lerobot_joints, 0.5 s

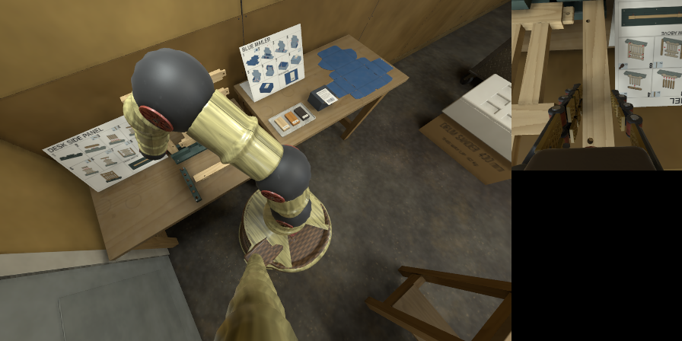R joints -28 16 27 104 -119 32 -35, 701 213 275, 81 -9 -58, 11 99 0, 44. Torso joints 184. Base. Camera 23 158 951, 30 -25 -92, -63 -77 1
{"j1.pos": -28.0, "j2.pos": 15.7, "j3.pos": 27.3, "j4.pos": 104.4, "j5.pos": -119.2, "j6.pos": 31.7, "j7.pos": -35.1, "grip.pos": 34, "t1.pos": 184.0, "forward.pos": 0.0, "left.pos": 0.0, "turn_left.pos": 0.0}

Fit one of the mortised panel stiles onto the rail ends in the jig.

{"j1.pos": -27.9, "j2.pos": 16.3, "j3.pos": 28.8, "j4.pos": 103.6, "j5.pos": -121.5, "j6.pos": 32.3, "j7.pos": -32.4, "grip.pos": 26, "t1.pos": 184.1, "forward.pos": 0.0, "left.pos": 0.1, "turn_left.pos": 0.0}
